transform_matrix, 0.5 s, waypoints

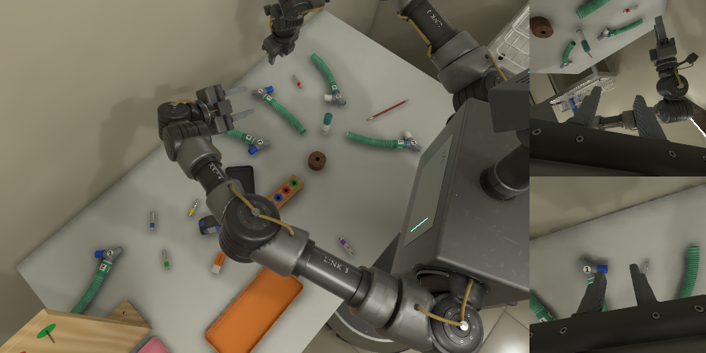R 630 -400 137, 18 -13 -98, -43 -90 5, 35. L 604 -101 295, -45 -79 -40, 54 -61 59, 47. Base. Camera 339 402 1076, 16 -38 -91, -93 -37 -1
right matrix: 0.887 -0.426 0.177 0.630 -0.407 -0.904 -0.133 -0.400 0.217 0.046 -0.975 0.137; gripper: 0.035
left matrix: 0.711 0.537 -0.454 0.604 -0.050 -0.606 -0.794 -0.101 -0.701 0.587 -0.404 0.295; gripper: 0.047
base: 0.000 0.000 0.000

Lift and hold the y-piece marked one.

right matrix: 0.549 -0.825 0.136 0.649 -0.821 -0.563 -0.102 -0.387 0.161 -0.056 -0.985 0.131; gripper: 0.042
left matrix: 0.312 0.874 -0.373 0.598 0.311 -0.465 -0.829 -0.117 -0.898 0.143 -0.417 0.283
